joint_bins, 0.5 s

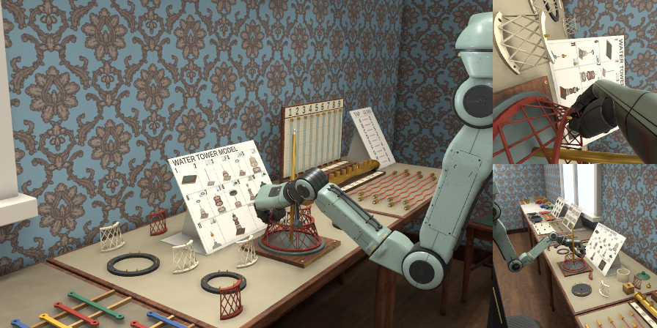R joints 39 7 116 -26 -67 -26, 451 -444 840, -22 -66 -72, 88 -46 16, 0, tips 18 52 148, 30 64 149, 8 62 149, -14 52 67. Torso joints 528. Base. Camera 728 1038 1348, -13 -97 -22, -99 13 1

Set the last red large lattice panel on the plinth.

128 128 128 128 128 128 41 126 106 131 129 143 130 129 145 131 128 128 133 128 128 128 128
